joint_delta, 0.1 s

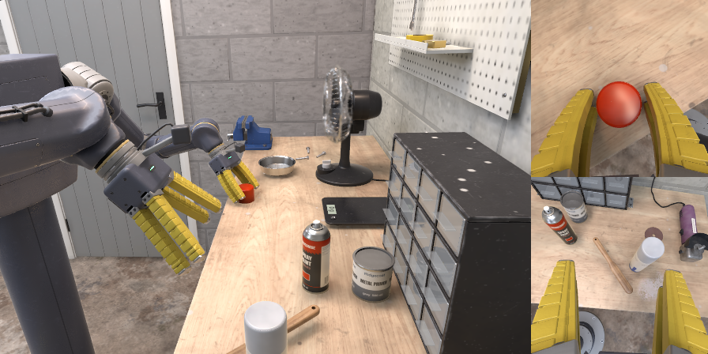R joints 99 42 -95 127 -149 85 49, 605 -119 252, 64 21 -74, 32 -95 0, 110. L joints -29 44 28 134 -156 87 -17, 387 480 23, 61 -7 -79, -12 -99 0, 69. Camera 878 -536 553, -35 85 -39, 93 37 -3

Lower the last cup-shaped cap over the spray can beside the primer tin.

R500500500500500500500499 L500500500500500500500470
